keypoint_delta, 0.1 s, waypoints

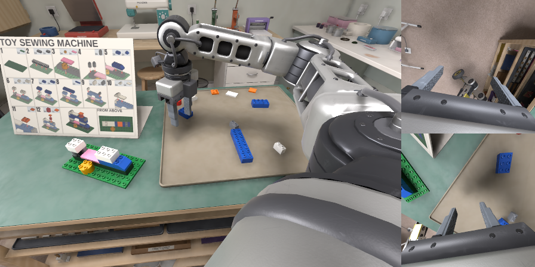R -55 300 408, 0 100 0, 52 0 85, 52. L -512 280 -250, 0 100 0, -5 0 100, 110. Base. Head -47 42. Camera 403, 0 67 74, 100 0 0

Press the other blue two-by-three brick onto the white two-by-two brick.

R502506549500501501501500500 L500500499501500501499500501 B500500500 E504499
